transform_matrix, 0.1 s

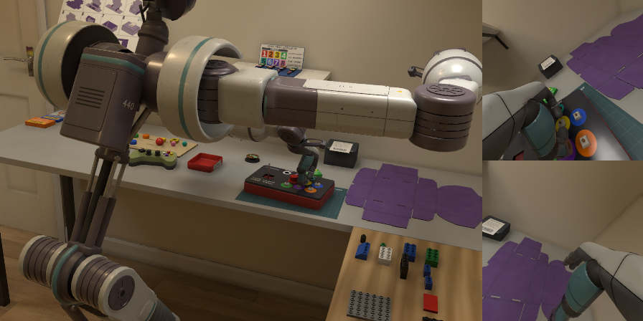R 714 -635 282, 0 1 -100, 99 -16 0, 119, tips 21 -14 152, 30 130 154, 6 130 155. L 625 -254 49, 0 1 -100, -100 -4 0, 12, tips 25 -35 132, 26 -80 135, 9 -54 91. Base. Camera -881 -785 729, 83 43 -36, 48 -88 5
right matrix: 0.162 0.987 -0.001 0.714 0.987 -0.162 0.005 -0.635 0.005 -0.002 -1.000 0.282; gripper: 0.119; thumb: 0.021 -0.014 0.152; index: 0.030 0.130 0.154; middle: 0.006 0.130 0.155
left matrix: 0.038 -0.999 0.001 0.625 -0.999 -0.038 0.007 -0.254 -0.007 -0.001 -1.000 0.049; gripper: 0.012; thumb: 0.025 -0.035 0.132; index: 0.026 -0.080 0.135; middle: 0.009 -0.054 0.091
base: 0.000 0.000 0.000

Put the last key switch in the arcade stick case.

left matrix: 0.034 -0.999 0.007 0.624 -0.999 -0.034 0.008 -0.253 -0.007 -0.007 -1.000 0.054; gripper: 0.014; thumb: 0.022 -0.032 0.134; middle: 0.009 -0.054 0.093
